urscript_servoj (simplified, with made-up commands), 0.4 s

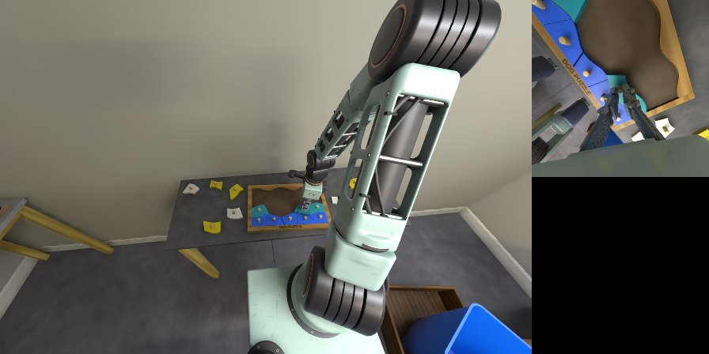R joints 25 33 12 133 -23 17 -65, 364 -77 63, -1 1 -100, 96 -29 -1, 11. Torso joints 397. Base. Camera -5 127 741, 62 -6 -78, -10 -99 0
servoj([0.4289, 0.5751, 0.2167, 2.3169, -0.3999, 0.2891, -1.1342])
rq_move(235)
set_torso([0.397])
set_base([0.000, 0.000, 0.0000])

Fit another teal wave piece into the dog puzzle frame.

servoj([0.4122, 0.5986, 0.1925, 2.3208, -0.4138, 0.2572, -1.1231])
rq_move(243)
